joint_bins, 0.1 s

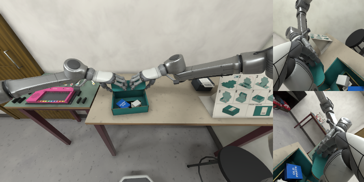R joints 90 63 -106 105 0 31 61, 574 -43 1039, 16 43 -89, -26 89 38, 83, tips 11 2 134, 24 100 135, 6 101 135, -12 101 131. L joints 64 66 -71 103 -39 38 95, 564 88 1038, 20 -41 -89, 16 91 -38, 82, tips 11 -3 134, 25 -100 135, 7 -101 136, -11 -101 131. Torso joints 720. Base. Camera 138 -4 1424, 73 -3 -69, -5 -100 0

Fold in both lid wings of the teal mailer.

117 128 137 123 133 139 117 196 128 128 128 128 128 128 128 128 128 128 128 128 128 128 128 128 128 128 128 192 128 128 128 128 128 128 128 128 128 128 128 128 128 128 128 128
